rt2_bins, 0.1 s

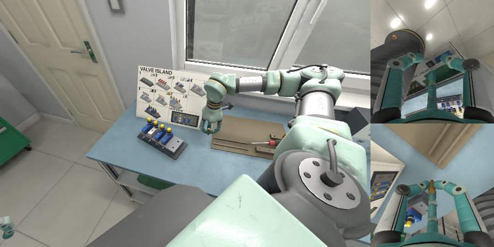R 378 -418 882, 1 0 -100, -73 69 -1, 11, tips 0 -14 146, 11 6 146, -12 7 147. L 391 289 960, -1 1 -100, 86 51 0, 41, tips 0 28 146, 25 -14 147, -25 -15 147. Base. Head -38 46. Camera 88 -50 1394, 55 -43 -72, -61 -79 0

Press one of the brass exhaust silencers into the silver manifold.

0 138 145 127 128 128 128 255 128 128 128 128 128 128 128 128 128 128 128 128 128 128 128 180 128 128 128 128 128 128 128 128 128 128 128 128 128 128
